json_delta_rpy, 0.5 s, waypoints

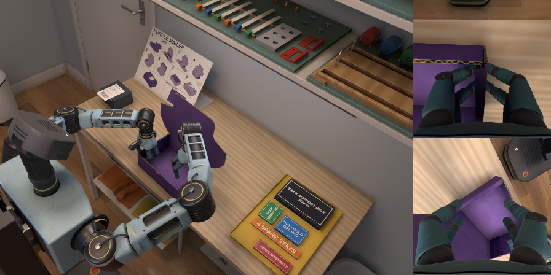R 526 -96 919, 0 0 -100, -83 56 0, 70, tips 18 -42 131, 19 44 131, -19 48 131, -19 -45 131. L 514 138 813, -1 -1 -100, -1 100 -1, 3, tips 18 9 128, 19 -10 127, -19 -11 129, -19 8 127. Base. Camera -108 -674 2031, 54 43 -73, 69 -72 8

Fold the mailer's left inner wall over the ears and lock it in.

{"right": {"position": {"x": 37.9, "y": -33.8, "z": 1.3}, "rotation": {"roll": -0.1, "pitch": -0.2, "yaw": 34.3}, "grip": 0.47, "thumb": {"thumb_x": 0.0, "thumb_y": 9.5, "thumb_z": 0.0}, "index": {"index_x": 0.0, "index_y": -9.0, "index_z": 0.0}, "middle": {"middle_x": 0.0, "middle_y": -7.2, "middle_z": 0.0}, "ring": {"ring_x": 0.0, "ring_y": 9.0, "ring_z": 0.0}}, "left": {"position": {"x": 8.9, "y": 0.4, "z": -0.9}, "rotation": {"roll": 0.2, "pitch": -0.4, "yaw": 0.1}, "grip": 0.00, "thumb": {"thumb_x": 0.1, "thumb_y": -17.7, "thumb_z": -9.9}, "index": {"index_x": 0.0, "index_y": 26.0, "index_z": -16.1}, "middle": {"middle_x": 0.0, "middle_y": 28.2, "middle_z": -17.9}, "ring": {"ring_x": 0.0, "ring_y": -27.6, "ring_z": -17.9}}, "base": {"forward": 0.0, "left": 0.1, "turn_left": 0.0}}
